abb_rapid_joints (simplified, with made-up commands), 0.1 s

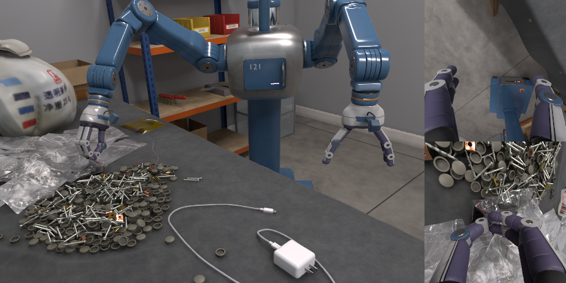R joints 145 40 85 -49 -28 24, 651 -499 54, 49 -12 -86, 81 -29 50, 0, tips 0 -11 148, 12 -3 137, -12 -4 137. L joints 129 0 64 0 -64 90, 659 225 54, 0 0 -100, 0 -100 0, 126, tips 0 75 145, 12 -74 147, -12 -74 147. Torso joints 504. Camera 1449 -13 450, -91 -15 -40, -13 99 -7
T_ROB_R: MoveAbsJ [145.2,40.4,85.2,-49.3,-28.3,23.8], v10, fine, tool0;
T_ROB_R: g_MoveTo 0.0;
T_ROB_R: Set_thumb [0.0,-11.1,148.0];
T_ROB_R: Set_index [11.5,-3.3,136.9];
T_ROB_R: Set_middle [-11.5,-3.7,136.6];
T_ROB_L: MoveAbsJ [129.2,0.0,63.9,-0.1,-64.3,90.1], v10, fine, tool0;
T_ROB_L: g_MoveTo 126.1;
T_ROB_L: Set_thumb [0.0,75.1,145.4];
T_ROB_L: Set_index [11.5,-74.1,146.5];
T_ROB_L: Set_middle [-11.5,-74.1,146.5];
Set_torso [504.1];

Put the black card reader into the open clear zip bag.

T_ROB_R: MoveAbsJ [147.2,40.9,84.9,-48.3,-31.9,22.4], v100, fine, tool0;
T_ROB_R: Set_thumb [0.0,-8.3,146.7];
T_ROB_R: Set_index [11.5,-6.1,135.3];
T_ROB_R: Set_middle [-11.5,-6.9,134.6];
